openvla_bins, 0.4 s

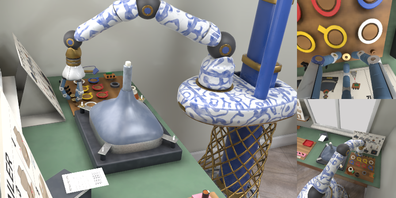R -317 -11 1465, -8 89 46, -29 42 -86, 31, tips 0 -23 147, 20 11 147, -21 12 147. Base. Camera 711, 8 -89 -46

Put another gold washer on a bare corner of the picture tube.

128 133 131 128 128 128 9 128 133 128 123 125 128 133 125 128 128 128 128
